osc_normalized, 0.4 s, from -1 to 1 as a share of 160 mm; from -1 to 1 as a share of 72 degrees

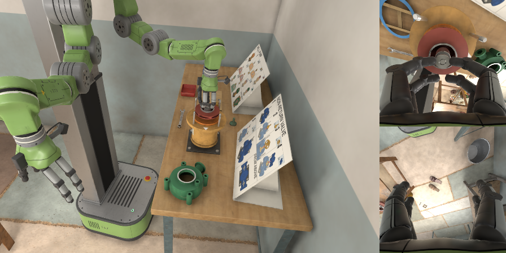R 203 -590 304, 0 0 -100, 99 -17 0, 126, tips 18 -74 147, 18 74 147, -18 74 147, -18 -74 147. L 498 6 219, -6 -3 -100, 39 -92 0, 21, tips 19 18 131, 18 -19 131, -18 -13 128, -18 13 128. Base. Camera 619 -922 836, -15 77 -62, 97 23 5

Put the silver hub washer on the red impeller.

[0.000, 0.000, 0.000, 0.000, 0.000, 0.000, -1.00, 0.000, 0.000, 0.000, 0.000, 0.000, 0.000, 0.000, 0.000, 0.000, 0.000, 0.000, 0.000, 0.001, -0.003, -0.067, 0.002, 0.002, 0.000, 0.89, 0.000, 0.000, 0.000, 0.000, 0.000, 0.000, 0.000, 0.000, 0.000, 0.000, 0.000, 0.000, 0.000, 0.000, 0.000]
